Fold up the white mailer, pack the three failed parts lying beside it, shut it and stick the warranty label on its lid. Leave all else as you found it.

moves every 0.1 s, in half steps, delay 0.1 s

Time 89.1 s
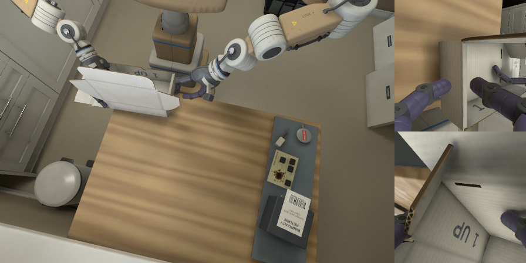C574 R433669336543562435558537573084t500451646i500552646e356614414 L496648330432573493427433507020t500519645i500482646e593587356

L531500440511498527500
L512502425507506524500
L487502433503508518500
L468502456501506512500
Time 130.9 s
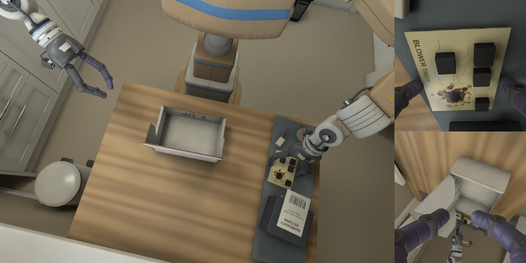C574 R444622320556569455518542589022t500480646i500519646e392588402 L585670271487594469592500462080t500549646i500452646e634585326

Lt500499500i500503500
Lt500495500i500510500
hold
Lt500494500i500510500
Lt500494500
Li500509500
Lt500493500i500510500
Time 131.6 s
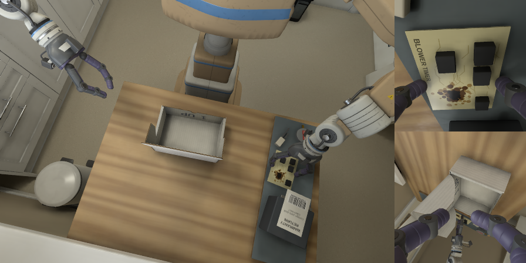C574 R444622320556569455518543589022t500480646i500519646e392588402 L585670271487594468592500462072t500545646i500457646e634584326

Lt500492499i500512499
Lt500492499i500513499
Lt500493499i500514498
Lt500492499i500515498
Lt500491499i500517498
hold
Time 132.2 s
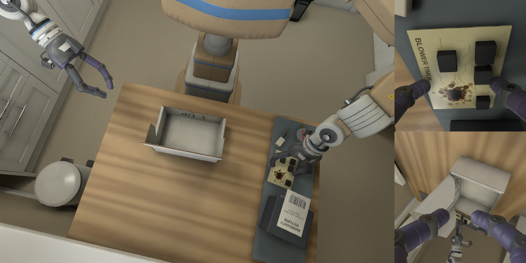C574 R444622320557569455518542589022t500480646i500519646e392588402 L585669271486594469592500461064t500540646i500460646e634584326

hold
L504494504
L506486504
L504476506
L505464512
L507442518
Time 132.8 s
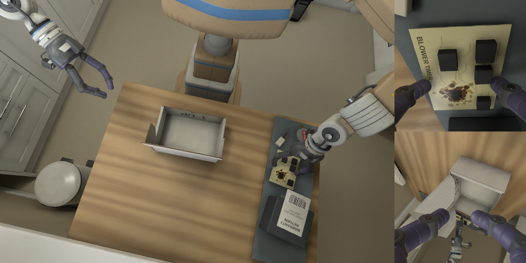C574 R444622320556569455518542589022t500480646i500519646e392588402 L585667272487594469592500462063t500541646i500461647e635583326

L507424522
L499420528500506500500
L486428533500514500500
L458454536500528500500
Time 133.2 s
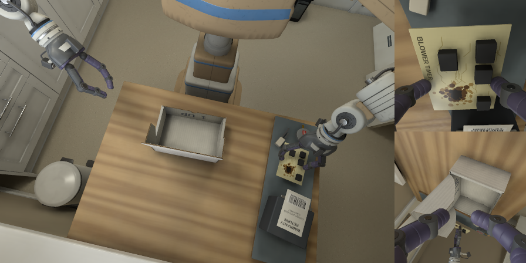C574 R444622320556569455518543589022t500480646i500519646e392588402 L586653276486594468592500460063t500541646i500461647e638577329

L430482539502540500500e471484485
L418496542502546500500
L418498544500548500500
L420498546500548500500
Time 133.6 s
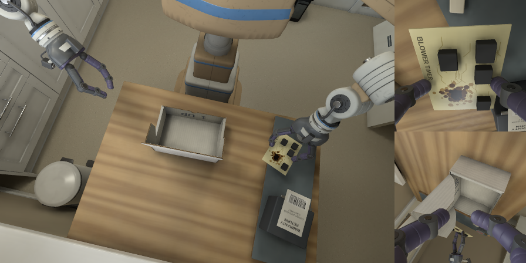C574 R444622320556569455518542589022t500480646i500519646e392588402 L573648284479594473578500437063t500541646i500461647e634573327

L420496550500548500500
L425496554500546500500
L429498558500546502500
L435498563500548502500
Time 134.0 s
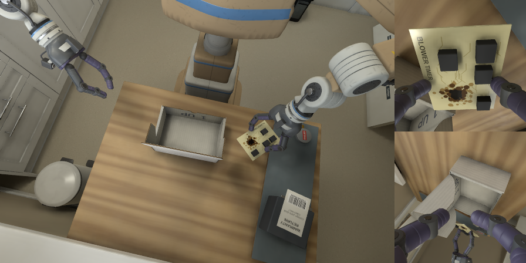C574 R444622320556569455518542589022t500480646i500519646e392588402 L555648295471594482551499414063t500541646i500461647e626573323

L439498567500548500500e457492488
L441496571502546500500
L445496567502544500500
L468496542500528502500
